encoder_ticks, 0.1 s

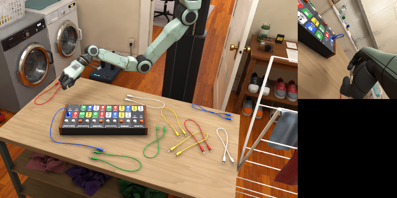R joints 55 34 84 30 -66 -58, 592 -555 93, 27 -42 -87, 95 -1 30, 13, tips 22 34 129, 23 79 130, 8 53 89, -14 48 80. Torso joints 600. Base. Camera 1662 220 993, -77 -20 -60, -30 95 6
2676,2433,3001,2386,1301,1383,13,22,34,129,23,79,130,8,53,89,-14,48,80,600,0,0,2048

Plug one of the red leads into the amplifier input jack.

2681,2438,3005,2300,1293,1563,13,22,34,129,23,79,130,8,52,89,-14,49,79,600,0,0,2048
